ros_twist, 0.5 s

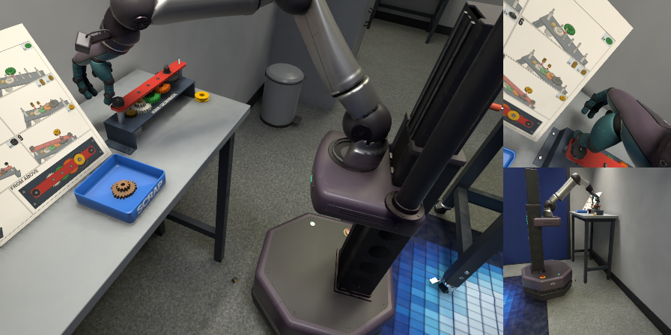R 675 192 940, 0 0 -100, 99 -15 0, 33, tips 20 23 124, 24 71 125, 6 71 125, -10 40 66, -22 39 59. Base. Camera 229 742 1357, 11 -72 -68, -96 -25 10

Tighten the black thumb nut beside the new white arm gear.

twist: {linear: {x: -0.090, y: 0.026, z: -0.004}, angular: {x: 0.00, y: 0.00, z: 0.49}}
gripper: {position: 0.032}
thumb: {thumb_x: -0.002, thumb_y: -0.003, thumb_z: 0.000}
index: {index_x: 0.000, index_y: 0.000, index_z: 0.000}
middle: {middle_x: 0.000, middle_y: 0.000, middle_z: 0.000}
ring: {ring_x: 0.000, ring_y: 0.000, ring_z: 0.000}
little: {little_x: 0.000, little_y: 0.000, little_z: 0.000}
cmd_vel: {linear: {x: 0.000, y: 0.000}, angular: {z: 0.000}}
